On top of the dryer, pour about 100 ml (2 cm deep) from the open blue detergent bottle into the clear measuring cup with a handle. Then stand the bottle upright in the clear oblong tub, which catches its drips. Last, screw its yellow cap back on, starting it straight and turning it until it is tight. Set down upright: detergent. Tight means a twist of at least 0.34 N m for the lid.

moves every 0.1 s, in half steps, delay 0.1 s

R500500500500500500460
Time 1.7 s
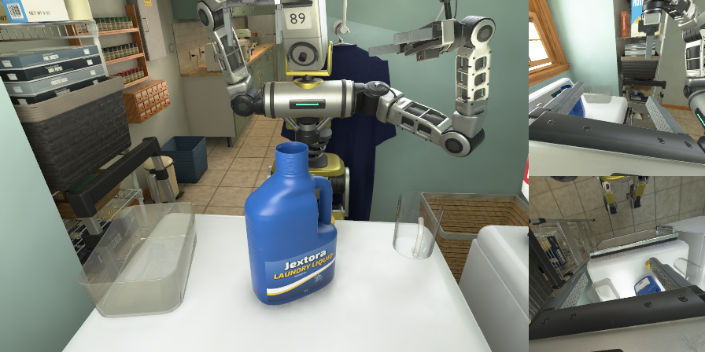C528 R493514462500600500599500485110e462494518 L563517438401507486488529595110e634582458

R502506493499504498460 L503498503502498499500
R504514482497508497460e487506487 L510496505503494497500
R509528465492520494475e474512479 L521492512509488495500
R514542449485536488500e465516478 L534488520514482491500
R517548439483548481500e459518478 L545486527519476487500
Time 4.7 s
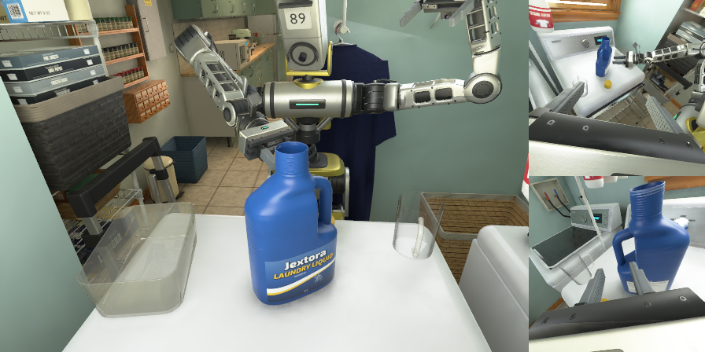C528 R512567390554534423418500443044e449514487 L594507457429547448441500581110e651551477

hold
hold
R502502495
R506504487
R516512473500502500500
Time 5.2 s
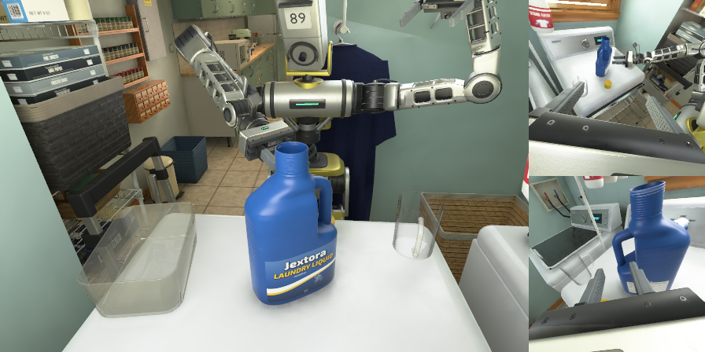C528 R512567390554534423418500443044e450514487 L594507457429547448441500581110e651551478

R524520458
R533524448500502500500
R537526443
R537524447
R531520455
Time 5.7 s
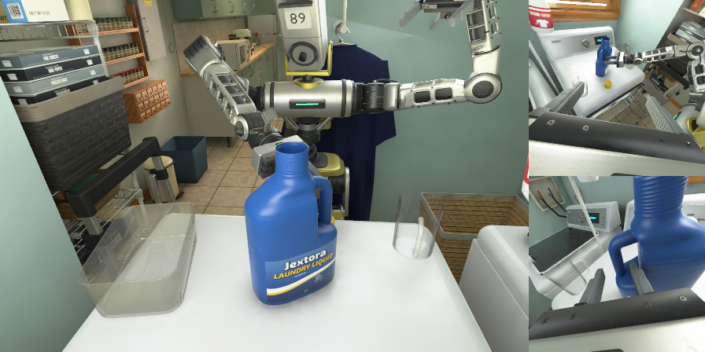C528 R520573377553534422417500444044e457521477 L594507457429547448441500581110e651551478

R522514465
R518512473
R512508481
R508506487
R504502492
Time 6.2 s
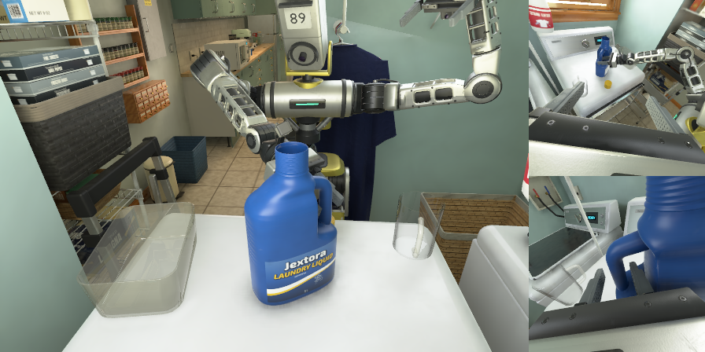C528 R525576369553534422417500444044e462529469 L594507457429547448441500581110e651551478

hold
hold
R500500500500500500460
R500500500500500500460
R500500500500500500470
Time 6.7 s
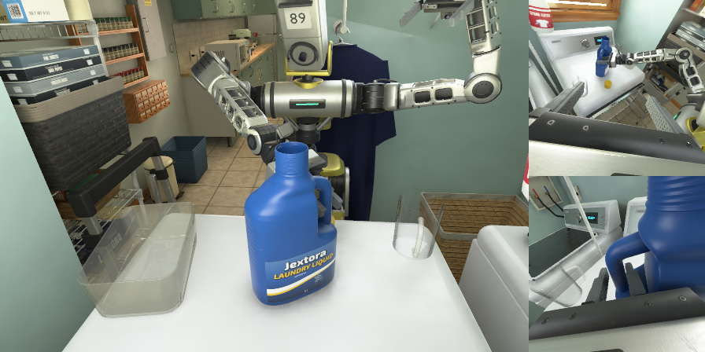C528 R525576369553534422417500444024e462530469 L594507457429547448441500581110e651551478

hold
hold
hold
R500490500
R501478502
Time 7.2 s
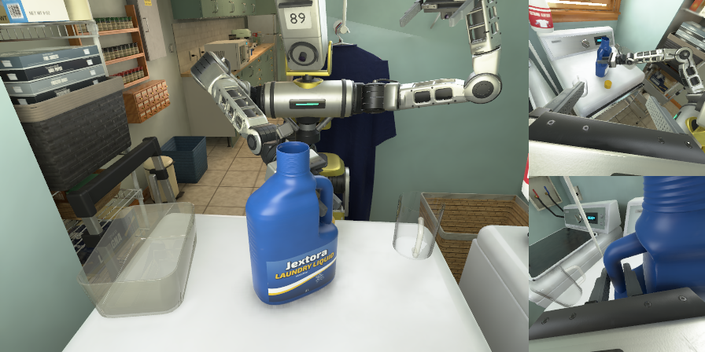C528 R525576369553534422417500444024e462530469 L594507457429547448441500581110e651551478

R506452506502496499500
R511426513499492498500
R524414534500486494500
R544418559506482487500
R560426577511480483500
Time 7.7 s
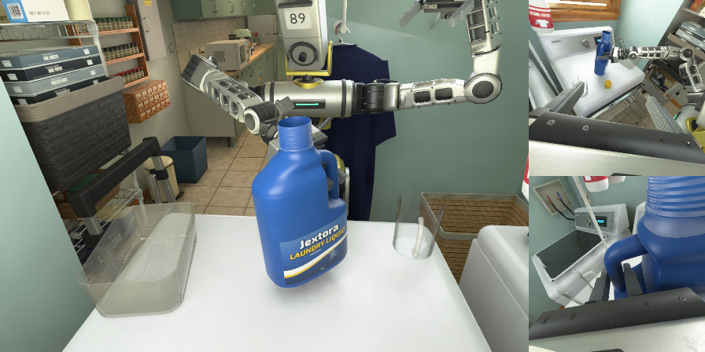C528 R529564374560535428422508438024e455531470 L594507456429547448441500581110e651551478

R566432581511482483500
R570446586515482482500
R572454587517484482500
R574462587519484481500
R577468588520484478500
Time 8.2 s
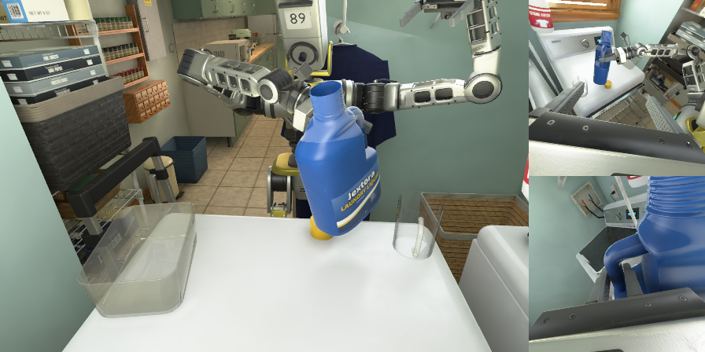C528 R547550395576533445436532430024e452527474 L594507456429547448441500581110e651551478

R578478585524484479500
R580484578524486479500
R580494572527486480500
R580500566529486480500
R580506555530486481500
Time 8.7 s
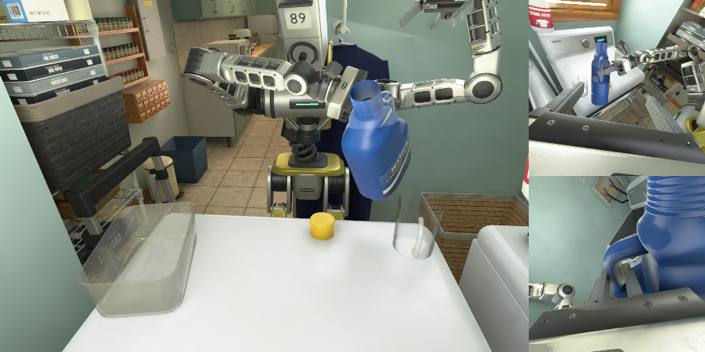C528 R569547416589528464455560434024e456527472 L594507456429547448441500581110e651551478

R581510544530488481500
R580518530530488481500
R578522518532488483500
R569524504529490486500
R559522494523494488500
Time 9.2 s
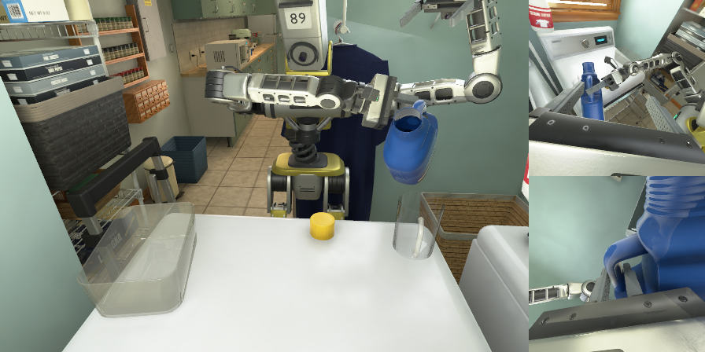C528 R590552424596520482474583450024e469539463 L594507456429547448441500581110e651551478

R542518492514496491500
R525510493509498495500
R509502495
R502498499504500499500
hold
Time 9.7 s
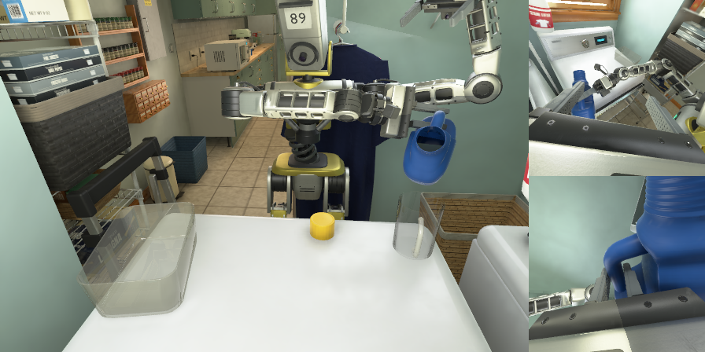C528 R599556422598516486479588457024e479549459 L594507456429547448441500581110e651551478

R499496503
hold
hold
R498494501503500497500
hold
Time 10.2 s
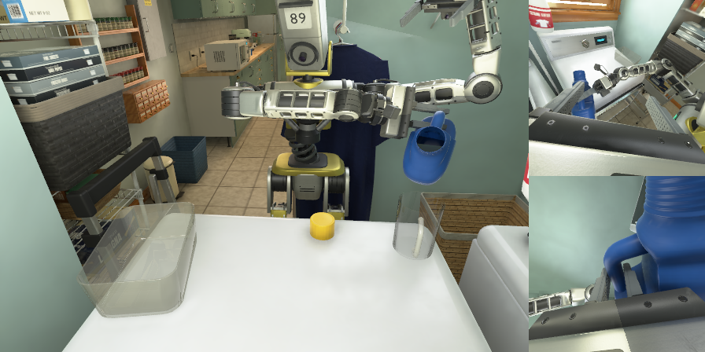C528 R599556422598517486479588457024e479549459 L594507456429547448441500581110e651551478

R499494503
hold
hold
R498496501
R497498499506498500500
R494504494517496500500
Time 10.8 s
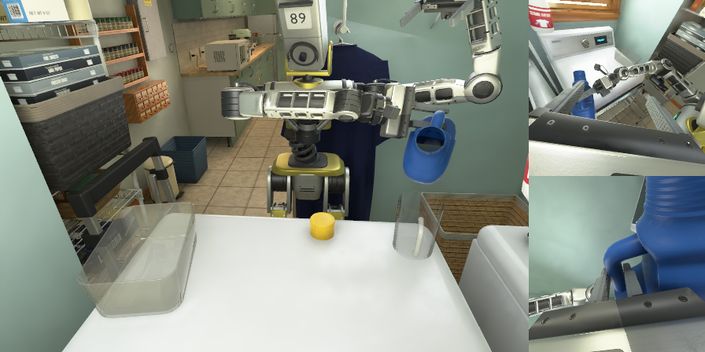C528 R599556422598516486480588458024e479549459 L594507456429547448441500581110e651551478

R492504490525496498500
R493500486526500491500
R493492486527502486500
R493484486530500483500
R491476486531500485500
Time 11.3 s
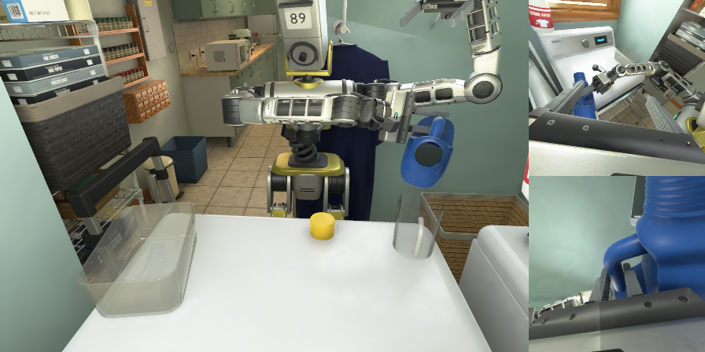C528 R597557419599514491484595475024e479554459 L594507456429547448441500581110e651551478

R491472486531500485500
R493470486527500486500
R493474486523500488500
R495482491518500492500
R497490497
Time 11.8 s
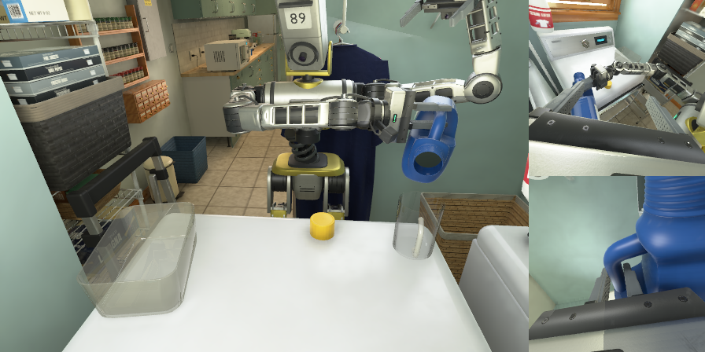C528 R595551415600504494495600498024e480558458 L594507456429547448441500581110e651551478

hold
hold
hold
hold
hold
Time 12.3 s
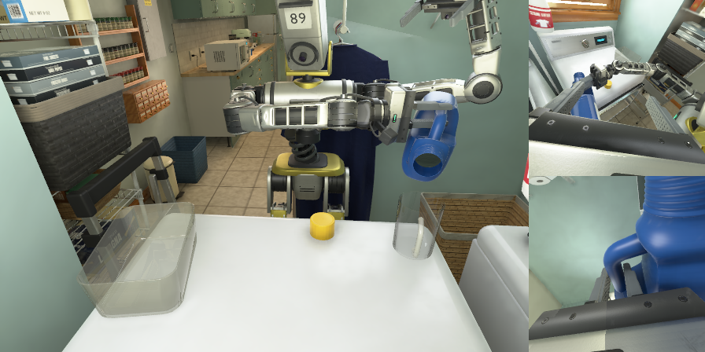C528 R595550415600503494497600501024e480558458 L594507456429547448441500581110e651551478

hold
hold
R497492497509500495500
R496488495513500494500
R497488497
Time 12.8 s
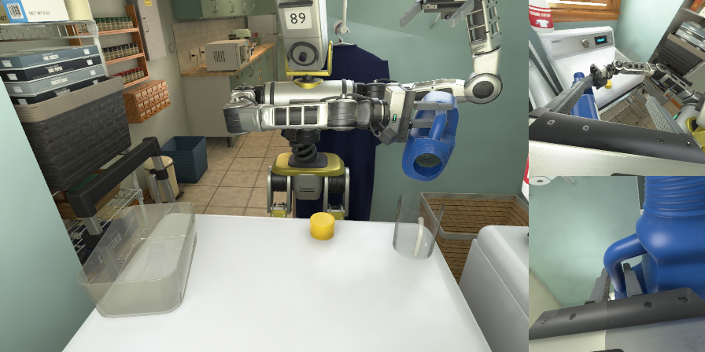C528 R594550414600503494497600503024e480559458 L594507456429547448441500581110e651551478

R498492501506500498500
hold
hold
hold
hold
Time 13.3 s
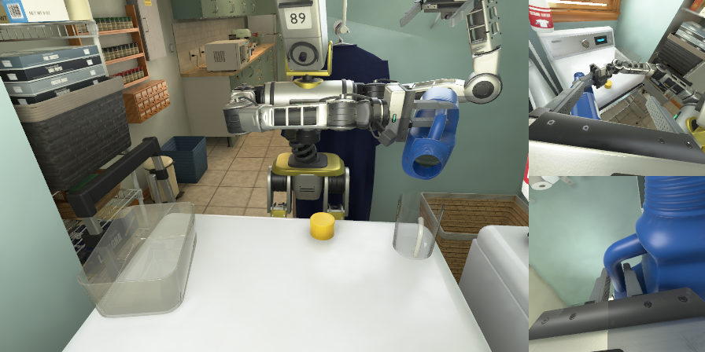C528 R594549414600502494499600506024e480559458 L594507456429547448441500581110e651551478

hold
hold
hold
hold
R499492496509500495500
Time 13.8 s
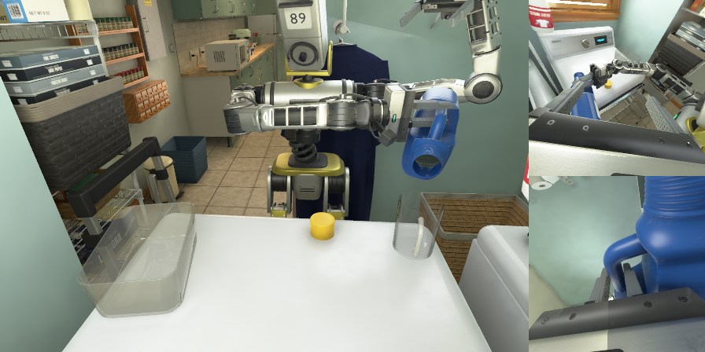C528 R594549414600502494499600506024e480559458 L594507456429547448441500581110e651551478

R496488493513500494500
hold
hold
hold
hold
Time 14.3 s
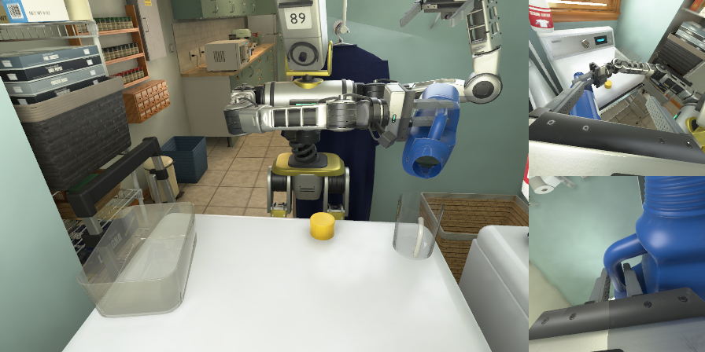C528 R594548413600500494501599510024e481559458 L594507456429547448441500581110e651551478

R500494500
hold
hold
hold
hold
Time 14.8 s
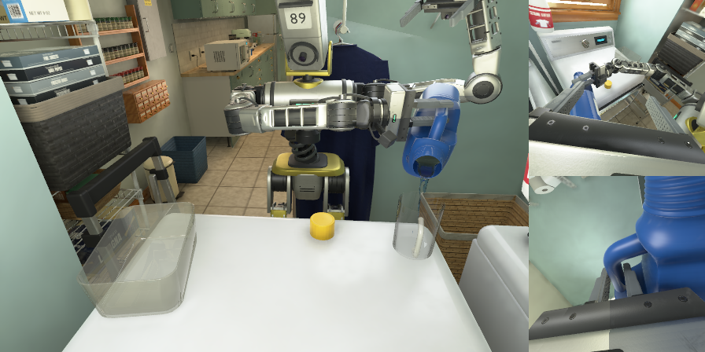C528 R594548413600500494501600510024e481559458 L594507456429547448441500581110e651551478

R497492499509500495500
R496490495513500494500
R496490495
hold
hold
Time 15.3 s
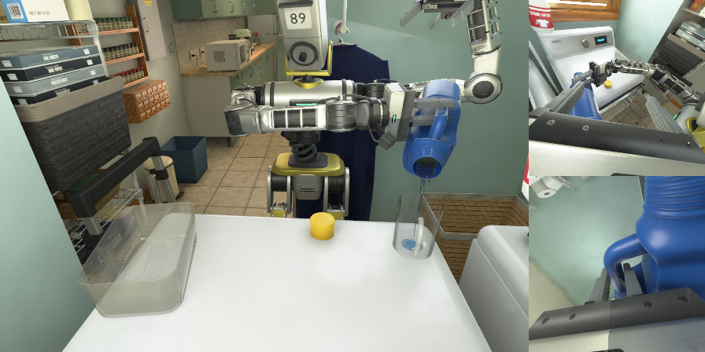C528 R593547412600498494503599514024e481559458 L594507456429547448441500581110e651551478

hold
hold
hold
hold
hold
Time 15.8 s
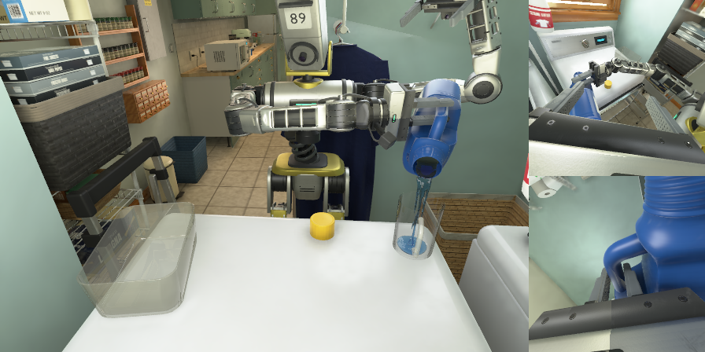C528 R593547412600498494503599514024e481559458 L594507456429547448441500581110e651551478

hold
hold
R501498502502500499500
R502500506500500500500
R502500506500500500500
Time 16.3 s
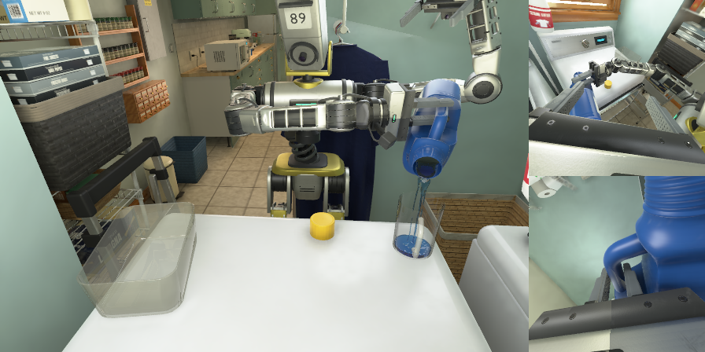C528 R593547412600499494502599513024e481559458 L594507456429547448441500581110e651551478

hold
hold
R498494501
hold
hold
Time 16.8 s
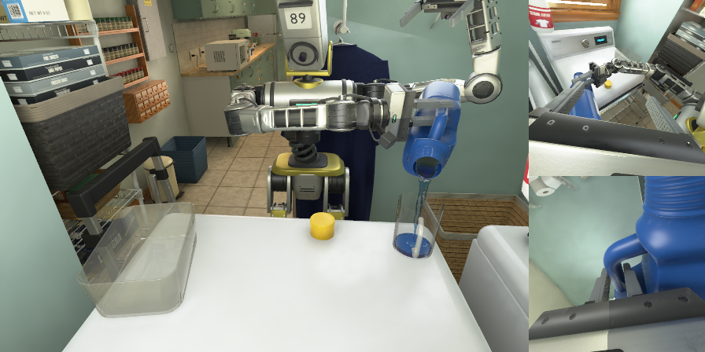C528 R594548412600499494502599512024e481559458 L594507456429547448441500581110e651551478

hold
hold
hold
hold
hold
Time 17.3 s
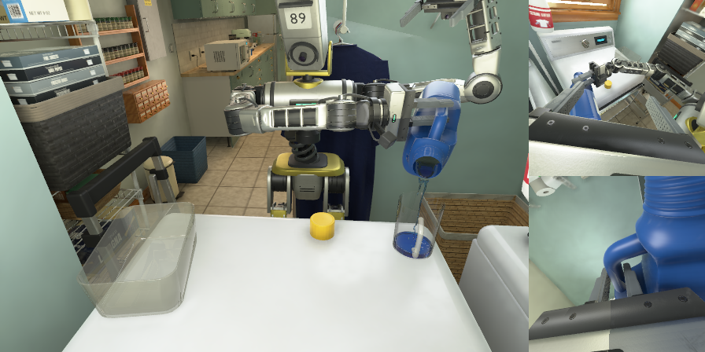C528 R593548412600499494502599512024e481559458 L594507456429547448441500581110e651551478

R497492497507500496500
R496490493511500494500
R496490495
hold
hold
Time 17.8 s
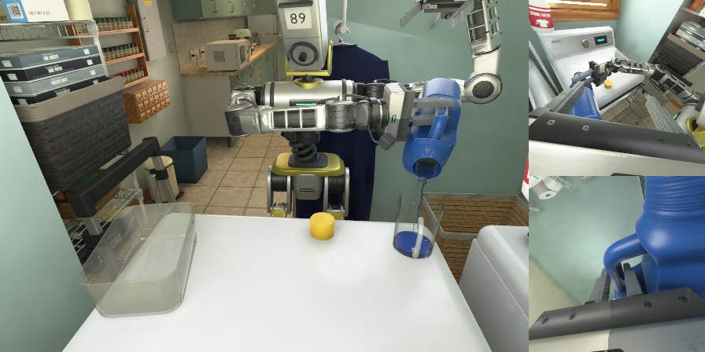C528 R593547411600497494503599515024e481560458 L594507456429547448441500581110e651551478

hold
hold
hold
hold
hold
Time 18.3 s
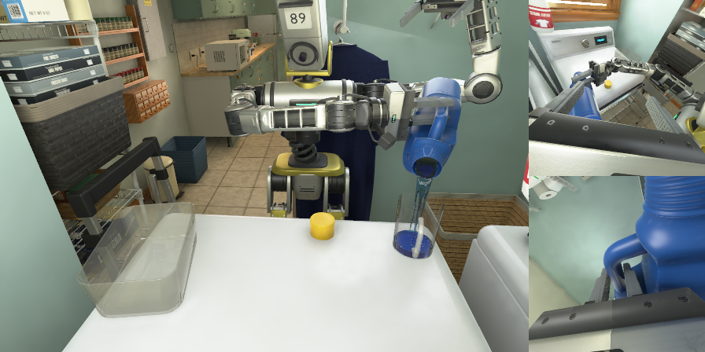C528 R593547411600497494504599515024e481560458 L594507456429547448441500581110e651551478

hold
hold
R501498504502500499500
R502500506500500500500
R502500506500500500500
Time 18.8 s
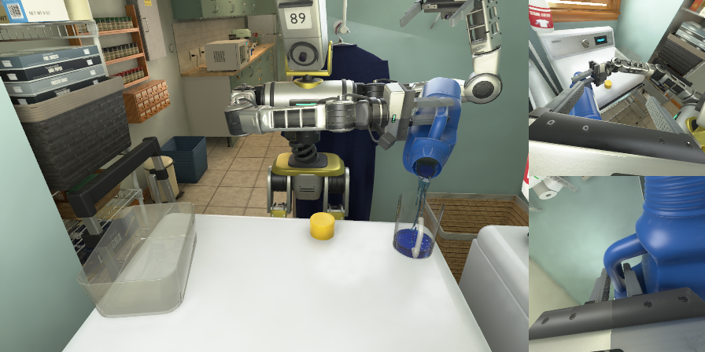C528 R593547411600498494503599515024e481560458 L594507456429547448441500581110e651551478

hold
hold
hold
hold
hold
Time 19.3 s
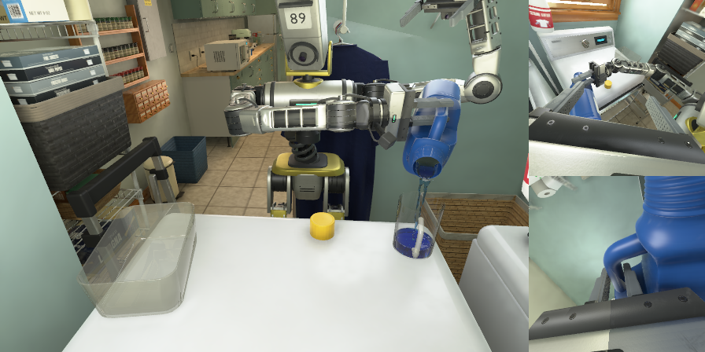C528 R593547412600498494503599514024e481559458 L594507456429547448441500581110e651551478

hold
hold
hold
hold
R505508513487500506500
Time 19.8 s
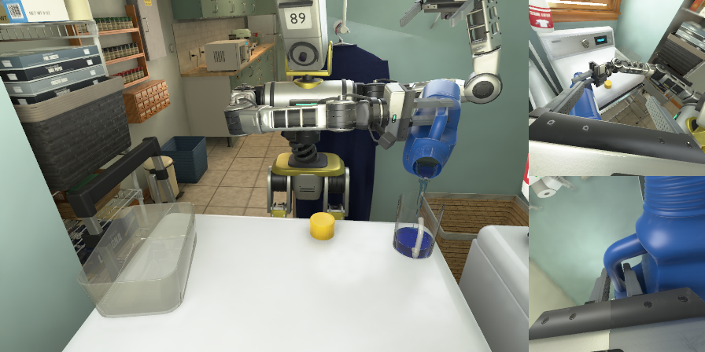C528 R593547412600498494503599514024e481559458 L594507456429547448441500581110e651551478

R511522526473500514500
R512530530467500515500
R511528526471498514500
R506516517482498508500
hold
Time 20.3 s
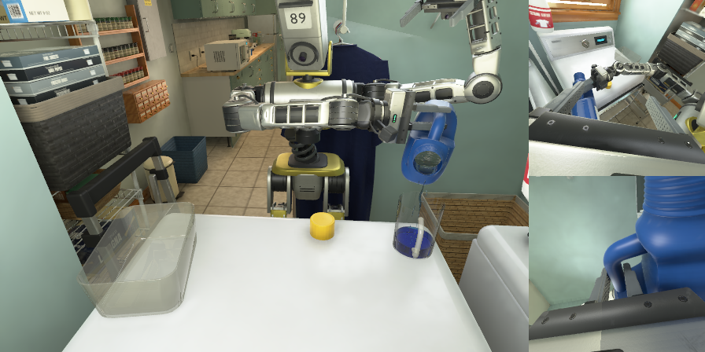C528 R596554417599509493490599488024e480557458 L594507456429547448441500581110e651551478

hold
hold
hold
R500496500
hold
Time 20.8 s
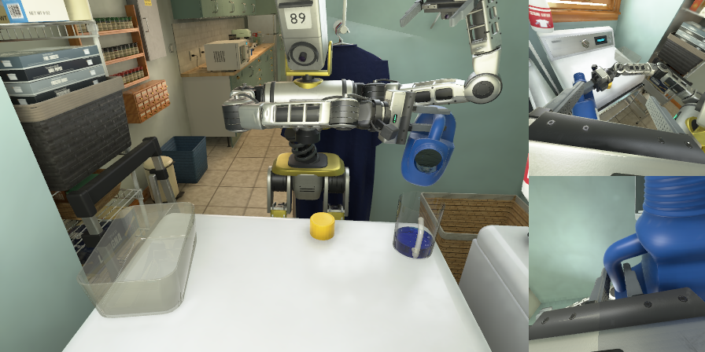C528 R596554418599509493490599487024e480557458 L594507456429547448441500581110e651551478

hold
hold
hold
hold
hold
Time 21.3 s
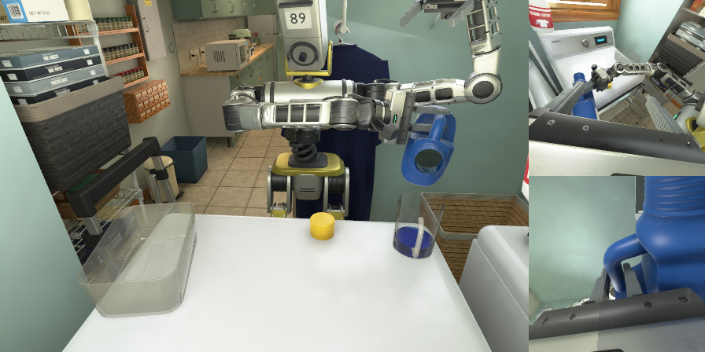C528 R596554418599509493490599487024e480557458 L594507456429547448441500581110e651551478

hold
hold
hold
hold
hold
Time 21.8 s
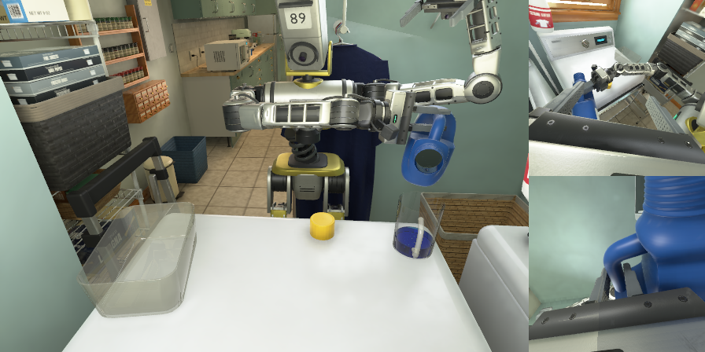C528 R596554418599509493490599487024e480557458 L594507456429547448441500581110e651551478

hold
hold
hold
hold
hold
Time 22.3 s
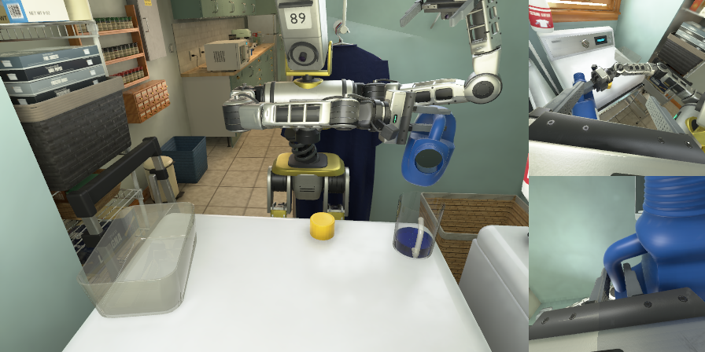C528 R596554418599509493490599487024e480557458 L594507456429547448441500581110e651551478

hold
hold
R498490501 L498494501
R498476501e500482500 L498478501e499478498
R498458501e500464500 L501462502e501462502
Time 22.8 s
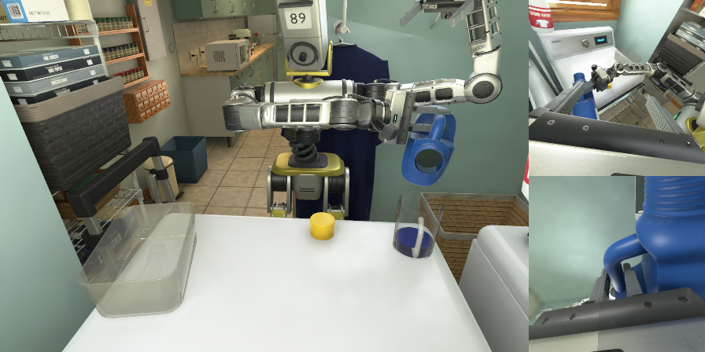C528 R596554418599509493490599487024e480557458 L594507456429547448441500581110e651551477

R499450503e500456500 L501454504e500454500
R501456502e500460500 L501458502e501458502
R500466500e500468500 L498470501e503468503
Re498488501
hold
